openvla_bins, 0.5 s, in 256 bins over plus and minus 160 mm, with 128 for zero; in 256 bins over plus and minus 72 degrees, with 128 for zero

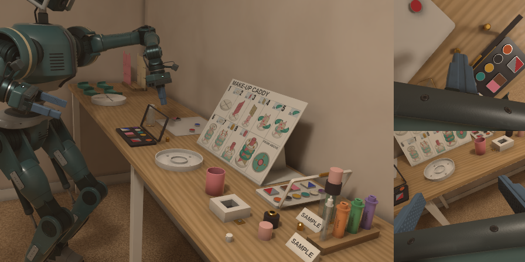R -390 -64 1039, 89 33 31, 20 32 -93, 110. L -140 -123 1547, 19 97 14, -54 23 -81, 0. Base. Camera 509, 7 -95 -31

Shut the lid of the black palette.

128 128 128 128 128 128 255 127 152 131 128 128 128 0 128 128 128
